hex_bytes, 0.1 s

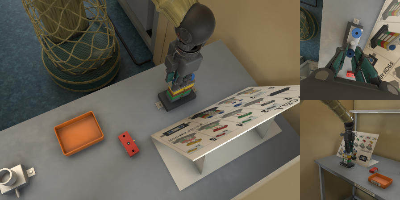R 125 615 369, 0 100 -1, 48 -1 -88, 21. Camera 760, 6 90 44, 100 -7 0

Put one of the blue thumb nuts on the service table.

8087FB7E8800800800E4B
